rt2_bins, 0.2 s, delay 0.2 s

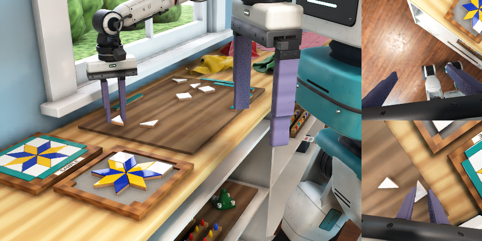R 520 -374 55, 0 0 -100, 100 8 0, 29. L 340 180 252, 0 0 -100, 0 -100 0, 128. Base. Camera 571 701 485, -20 -90 -39, -97 22 -2

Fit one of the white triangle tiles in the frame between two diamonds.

0 122 164 128 129 129 103 208 128 128 128 128 128 128 0 128 128 128
